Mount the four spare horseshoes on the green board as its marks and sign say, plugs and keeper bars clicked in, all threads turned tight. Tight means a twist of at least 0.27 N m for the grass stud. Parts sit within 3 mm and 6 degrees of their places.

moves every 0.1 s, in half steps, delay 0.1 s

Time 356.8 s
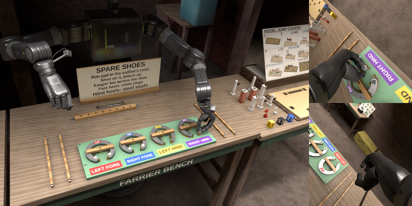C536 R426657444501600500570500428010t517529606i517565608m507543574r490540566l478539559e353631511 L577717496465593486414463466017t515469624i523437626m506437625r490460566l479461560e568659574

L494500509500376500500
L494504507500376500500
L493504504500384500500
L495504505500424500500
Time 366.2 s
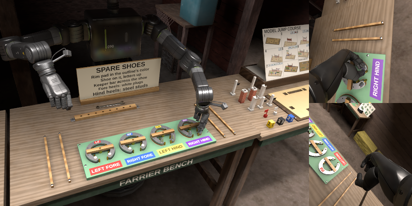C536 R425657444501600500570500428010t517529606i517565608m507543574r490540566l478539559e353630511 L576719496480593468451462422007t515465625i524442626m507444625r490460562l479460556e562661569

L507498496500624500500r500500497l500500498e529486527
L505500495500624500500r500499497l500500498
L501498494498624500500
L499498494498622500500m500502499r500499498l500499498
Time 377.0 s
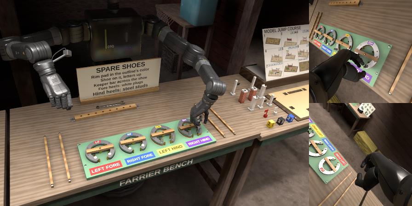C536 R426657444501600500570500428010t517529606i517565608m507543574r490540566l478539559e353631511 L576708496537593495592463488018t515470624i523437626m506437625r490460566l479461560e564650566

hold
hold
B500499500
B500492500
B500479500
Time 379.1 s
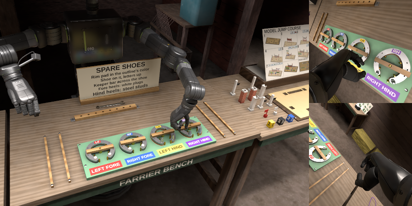C536 R401657433501600501570500428010t517529606i517565608m507543574r490540566l478539559e328631500 L551708484537593495592463488018t515470624i523437626m506437625r490460566l479461560e539650555

hold
L494496499500488500500
L489496495500476500500
L483498492500460500500
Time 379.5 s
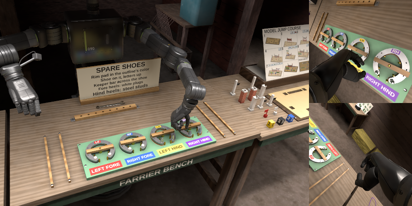C536 R401657433501600500570500429010t517529606i517565608m507543574r490540566l478539559e328631500 L551708485537593496592463490018t515470624i523437626m506437625r490460566l479461560e539650555

L480500489500448500500
L480500489500434500500
L480498489500424500500
L486498491500418500500
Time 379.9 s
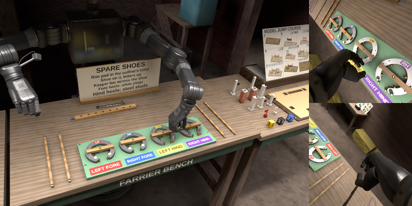C536 R401657433501600500570500428010t517529606i517565608m507543574r490540566l478539559e328631500 L547708482536593509590463522018t515470624i523437626m506437625r490460566l479461560e539651555

L490498491498416500500
L488502491498416500500e513504515
L482506490500418500500
L482510490500426500500
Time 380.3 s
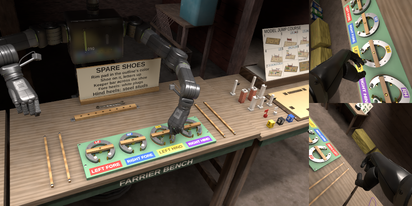C536 R401657433501600500570500429010t517529606i517565608m507543574r490540566l478539559e328631500 L544708481526593527564462567018t515470624i523437626m506437625r490460566l479461560e541653558

L488514491500438500500
L493516496500452500500
L496516499500466502500
L500510502498480501500
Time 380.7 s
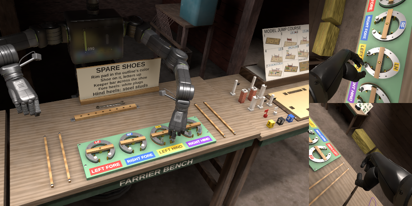C536 R401657433501600500570500428010t517529606i517565608m507543574r490540566l478539559e328630500 L540711479512593536529462588018t515470624i523437626m506437625r490460566l479461560e542655559

L501502502
hold
hold
L500506502502502499500
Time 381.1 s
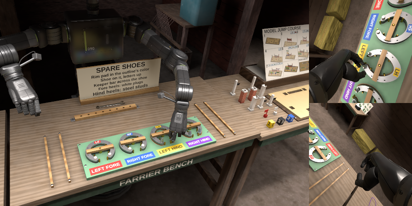C536 R401657433501600500570500429010t517529606i517565608m507543574r490540566l478539559e328630500 L540712479508593536521463590018t515470624i523437626m506437625r490460566l479461560e542656560

L500514502
L500520502
L501522504
L501518504
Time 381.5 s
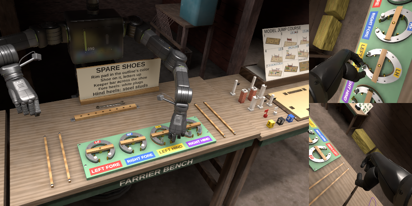C536 R401657433501600500570500428010t517529606i517565608m507543574r490540566l478539559e328630500 L540715479509592537522462590018t515470624i523437626m506437625r490460566l479461560e541657559

L501512504
L501504502
hold
hold
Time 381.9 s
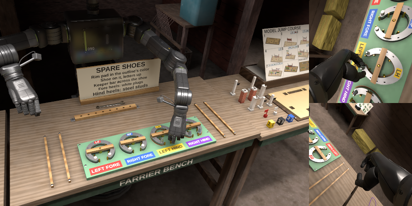C536 R401657433501600500570500429010t517529606i517565608m507543574r490540566l478539559e328630500 L540718479509592537522462590018t515470624i523437626m506437625r490460566l479461560e540658559

L500498502500498500500
L501498502500496500500
L501496502498488500500
L503494503498474500500i501499500
L505494503500438500500
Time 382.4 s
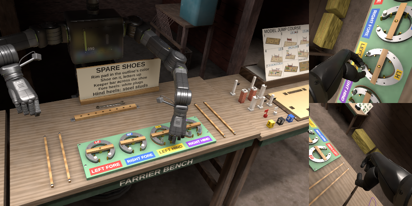C536 R401657433501600500570500428010t517529606i517565608m507543574r490540566l478539559e328630500 L540718479507593537516462591018t515470624i523437626m506437625r490460566l479461560e540658560

L507496504500404500500e508498508
L507498506500384500500e506500508
L507498506498378500500i499500500e501504502
L506498508498376500500e497504497
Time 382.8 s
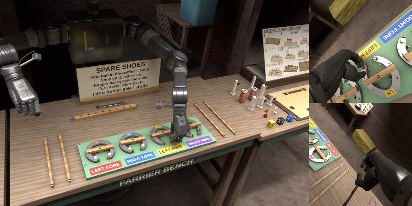C536 R401657433501600500570500429010t517529606i517565608m507543574r490540566l478539559e328631500 L540717479483592534458462582018t515470624i524437626m506437625r490460566l479461560e542658562

L506498510500376500500e490508491
L504498509500378500500e483510484
L502500511500378500500e478512480
L500498510500378498500e473510475
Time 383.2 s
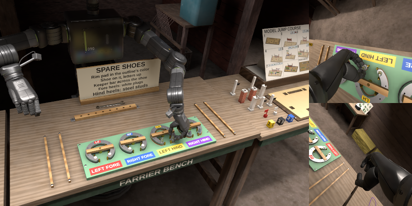C536 R401657433501600500570500429010t517529606i517565608m507543574r490540566l478539559e328631500 L540717479464593510410463523018t515470624i523437626m506437625r490460566l479461560e541660561

L500498510500378498500e469510472
L498498510500378500500e468510470
L496500509498378500500e468508472
L494500509498378500500
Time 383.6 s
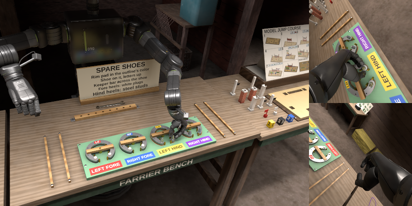C536 R401657433501600500570500429010t517529606i517565608m507543574r490540566l478539559e328631500 L540717480469593479423463448018t515470624i523437626m506437625r490460566l479461560e536662556

L492502506500386500500
L497502505500426500500
hold
L501498502500494500500
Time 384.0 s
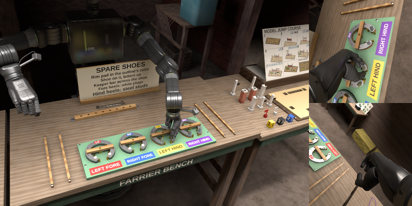C536 R401657433501600500570500429010t517529606i517565608m507543574r490540566l478539559e328630500 L540718480488593465470463412018t515470624i523437626m506437625r490460566l479461560e529664552

L501498502
hold
hold
L501496502t500495500i500505500m500505500
L501496502498502500500
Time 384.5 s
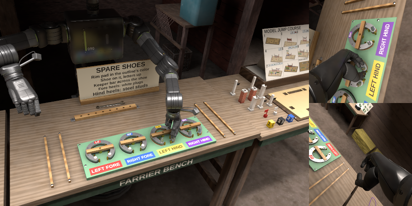C536 R401657433501600500570500429010t517529606i517565608m507543574r490540566l478539559e328630500 L540718480488593465471463412018t515469624i523437626m506437625r490460566l479461560e529664551

L501496502t500495500i500506500m500505500
L501498502500504500500t500495500i500506500m500505500
L501498502500506500500t500500499i500501500m500505500
L501498502500510500500t500500499i500500499m500503500
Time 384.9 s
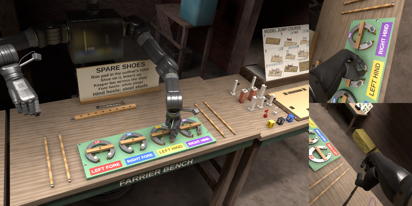C536 R401657433501600500570500429010t517529606i517565608m507543574r490540566l478539559e328630500 L540718480488593465469463413008t515466625i524442626m506443626r490460566l479461560e529664552

L501498502500518500500t500492498i499505498m500502498l500500499
L504498501500532500500t501487497i499508498m500503498r500500497l500500498
L506498499500566502500i499507498l501500497
L507498497500598502500t501488496i499507498m500504498r500500497e528492521
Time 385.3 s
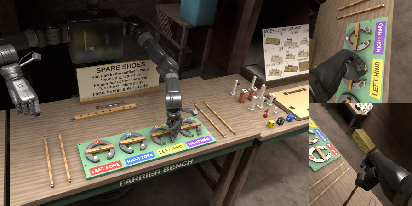C536 R401657433501600500570500429010t517529606i517565608m507543574r490540566l478539559e328630500 L540718480482593468454463419007t515465625i524443626m506444625r490460564l479461558e530663552

L507498497500618500500r500500497l501499497
L505498495498622500500r500500497
L503500495500624500500t501488496r500500497l500500498
L501500494500622500500r500500497l500500498e528486523
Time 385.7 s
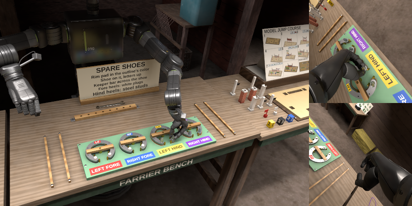C536 R401657433501600500570500429010t517529606i517565608m507543574r490540566l478539559e328631500 L540718479464593490410463476006t515465624i524443626m506444625r490460561l479460555e536662557

L499498496500622500500t501487496i498507497m499505498l500500498
L499498496500622502500t501486496i498508497r500499498l500499498
L497500495500622502500t501485495i498509497m500505497r500499498
L497500497500622500500l500499499
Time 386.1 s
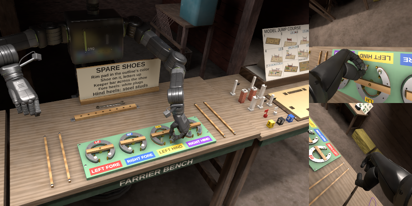C536 R401657433501600500570500429010t517529606i517565608m507543574r490540566l478539559e328631500 L540718479469593521423462551006t516465624i524443626m506445625r490459558l479460552e541660561

L494498499500624500500r499499499l500499499e504490501
L492498500500622500500
L491500502500624502500
L491500502500624502500i497510496m499506498r500498499
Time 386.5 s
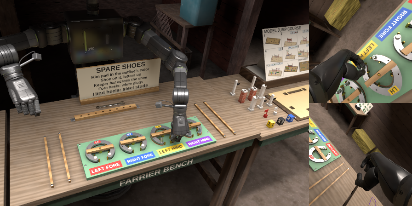C536 R401657433501600500570500428010t517529606i517565608m507543574r490540566l478539559e328631500 L540718479495592538487462592006t516464624i525443626m506444625r490459557l478459551e542658561

L493498504500624502500
L492498506500624500500
L494500509500622500500
L496500509500624500500e473484467
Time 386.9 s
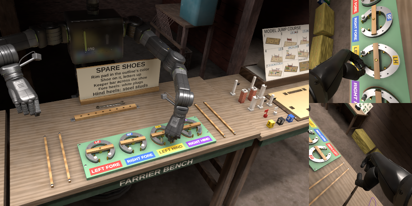C536 R401657433501600500570500428010t517529606i517565608m507543574r490540566l478539559e328631500 L539718479525593529561462570004t516464624i524444626m505445625r490457556l478459551e538658557

L498498510500622500500
L499498512500624500500t500485495i498508498l500499500
L501498513500624500500
L504498511500624500500
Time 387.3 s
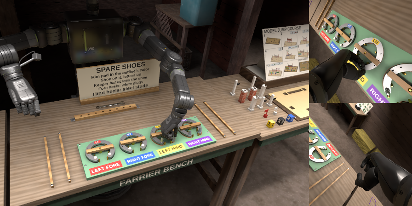C536 R401657433501600500570500428010t517529606i517565608m507543574r490540566l478539559e328631500 L539718479538593500593462501004t517464624i524443626m505446625r490457556l478458551e534655551

L504500511500624500500
L506500512500624500500
L508500510500622500500e499486494
L508500508502616500500
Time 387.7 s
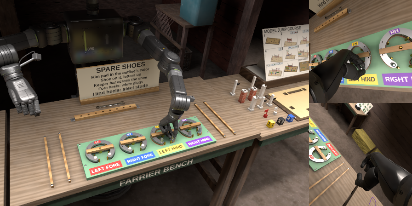C536 R401657433501600500570500428010t517529606i517565608m507543574r490540566l478539559e328631500 L539718480525593471562462431004t517464624i524443626m505446625r490457556l478458551e531654548

L507500506502576499500
L503500503500532500500
hold
hold
